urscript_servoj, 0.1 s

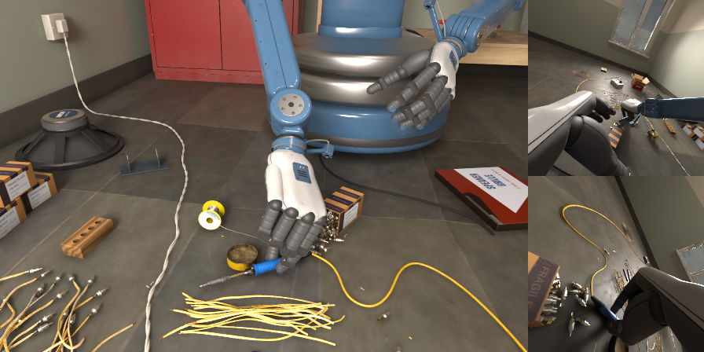R joints 36 6 -67 26 152 14 -123, 812 -159 21, 27 -31 -91, 85 52 7, 2, tips 18 47 176, 23 79 178, 9 62 94, -14 58 83, -31 58 75. L joints -17 26 -30 104 18 -14 61, 486 31 242, 16 -80 -57, -98 -20 0, 136, tips 21 15 175, 30 -148 177, 6 -149 178, -18 -150 173, -40 -147 146. Torso joints 23. Camera 1356 -100 480, -87 -14 -46, -17 99 1
servoj([0.6246, 0.0970, -1.1670, 0.4470, 2.6515, 0.2528, -2.1515]) # right
rq_move(251) # right
set_thumb([0.018, 0.047, 0.176]) # right
set_index([0.023, 0.079, 0.178]) # right
set_middle([0.009, 0.062, 0.094]) # right
set_ring([-0.014, 0.058, 0.083]) # right
set_little([-0.031, 0.058, 0.075]) # right
servoj([-0.2912, 0.4480, -0.5306, 1.8185, 0.3171, -0.2413, 1.0681]) # left
rq_move(0) # left
set_thumb([0.021, 0.015, 0.175]) # left
set_index([0.030, -0.148, 0.177]) # left
set_middle([0.006, -0.149, 0.178]) # left
set_ring([-0.018, -0.150, 0.173]) # left
set_little([-0.040, -0.147, 0.146]) # left
set_torso([0.023])

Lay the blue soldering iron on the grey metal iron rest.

servoj([0.6019, 0.1506, -1.1636, 0.5602, 2.6516, 0.2941, -2.1516]) # right
rq_move(254) # right
set_thumb([0.022, 0.062, 0.172]) # right
set_index([0.025, 0.066, 0.173]) # right
set_middle([0.009, 0.062, 0.091]) # right
set_ring([-0.014, 0.059, 0.082]) # right
set_little([-0.031, 0.059, 0.073]) # right
servoj([-0.2923, 0.4481, -0.5299, 1.8202, 0.3166, -0.2419, 1.0680]) # left
